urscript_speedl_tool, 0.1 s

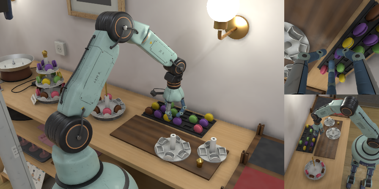R 132 723 1128, 1 100 3, 51 -3 86, 31, tips 0 -24 147, 21 12 147, -20 12 146. Base. Camera 1656, -1 48 88, 100 1 0

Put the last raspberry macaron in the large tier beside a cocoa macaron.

speedl(in_tool([-0.226, 0.080, 0.025, 0.04, -0.03, 0.39]), a=5)
rq_move(199)
set_thumb([0.000, 0.000, 0.000])
set_index([0.000, 0.000, 0.000])
set_middle([0.000, 0.000, 0.000])
set_base([0.000, 0.000, 0.00])
